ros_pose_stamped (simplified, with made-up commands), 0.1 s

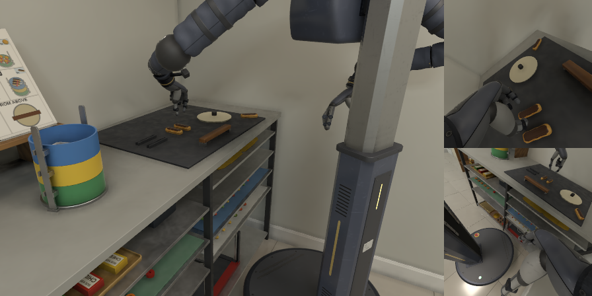R 119 -201 879, -38 7 -92, 63 74 -21, 96, tips 15 -12 123, 21 106 124, 4 106 125, -13 107 122, -28 104 102. L 560 257 895, 0 -1 -100, -52 85 -1, 21, tips 15 -21 124, 16 -72 125, 6 -44 74, -9 -40 66, -21 -39 60. Base. Camera -576 800 1253, 77 -51 -39, -55 -84 0
right_pose: {position: {x: 0.1187, y: -0.2009, z: 0.8793}, orientation: {x: -0.356, y: -0.913, z: 0.039, w: 0.194}}
right_gripper: {position: 0.0960}
right_thumb: {thumb_x: 0.0150, thumb_y: -0.0121, thumb_z: 0.1231}
right_index: {index_x: 0.0211, index_y: 0.1057, index_z: 0.1242}
right_middle: {middle_x: 0.0040, middle_y: 0.1064, middle_z: 0.1253}
right_ring: {ring_x: -0.0125, ring_y: 0.1068, ring_z: 0.1216}
right_little: {little_x: -0.0282, little_y: 0.1044, little_z: 0.1022}
left_pose: {position: {x: 0.5598, y: 0.2566, z: 0.8950}, orientation: {x: 0.271, y: -0.962, z: 0.006, w: 0.003}}
left_gripper: {position: 0.0211}
left_thumb: {thumb_x: 0.0150, thumb_y: -0.0215, thumb_z: 0.1242}
left_index: {index_x: 0.0155, index_y: -0.0718, index_z: 0.1250}
left_middle: {middle_x: 0.0061, middle_y: -0.0435, middle_z: 0.0741}
left_ring: {ring_x: -0.0095, ring_y: -0.0401, ring_z: 0.0659}
left_little: {little_x: -0.0214, little_y: -0.0390, little_z: 0.0596}
base: {forward: 0.0000, left: 0.0000, turn_left: 0.000}

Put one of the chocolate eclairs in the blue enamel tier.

right_pose: {position: {x: 0.1184, y: -0.2007, z: 0.8793}, orientation: {x: -0.356, y: -0.913, z: 0.039, w: 0.194}}
right_thumb: {thumb_x: 0.0149, thumb_y: -0.0120, thumb_z: 0.1231}
right_index: {index_x: 0.0211, index_y: 0.1056, index_z: 0.1243}
right_middle: {middle_x: 0.0039, middle_y: 0.1063, middle_z: 0.1253}
right_ring: {ring_x: -0.0126, ring_y: 0.1067, ring_z: 0.1216}
right_little: {little_x: -0.0282, little_y: 0.1043, little_z: 0.1022}
left_pose: {position: {x: 0.5708, y: 0.2467, z: 0.8919}, orientation: {x: 0.234, y: -0.972, z: 0.001, w: 0.002}}
left_gripper: {position: 0.0216}
left_thumb: {thumb_x: 0.0152, thumb_y: -0.0214, thumb_z: 0.1242}
left_index: {index_x: 0.0154, index_y: -0.0718, index_z: 0.1250}
left_middle: {middle_x: 0.0060, middle_y: -0.0439, middle_z: 0.0747}
left_ring: {ring_x: -0.0090, ring_y: -0.0402, ring_z: 0.0660}
left_little: {little_x: -0.0214, little_y: -0.0390, little_z: 0.0601}
base: {forward: 0.0000, left: 0.0001, turn_left: 0.000}
